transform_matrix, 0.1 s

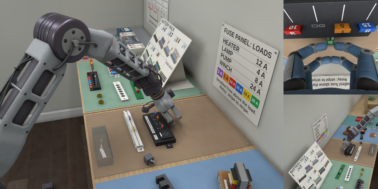R 900 -409 31, 26 -45 -85, 87 49 1, 13, tips 18 -14 131, 18 15 131, -18 6 131, -18 -6 130. Base. Camera 13 -491 681, 83 21 -52, 24 -97 -1
matrix: -0.412 0.872 0.263 0.900 0.746 0.489 -0.452 -0.409 -0.523 0.010 -0.852 0.031; gripper: 0.013; thumb: 0.018 -0.014 0.131; index: 0.018 0.015 0.131; middle: -0.018 0.006 0.131; ring: -0.018 -0.006 0.130
base: 0.000 0.000 0.000

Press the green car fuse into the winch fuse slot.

matrix: -0.413 0.872 0.264 0.898 0.745 0.490 -0.453 -0.406 -0.524 0.009 -0.852 0.028; gripper: 0.000; thumb: 0.018 -0.011 0.129; index: 0.018 0.011 0.129; middle: -0.018 0.003 0.129; ring: -0.018 -0.003 0.129
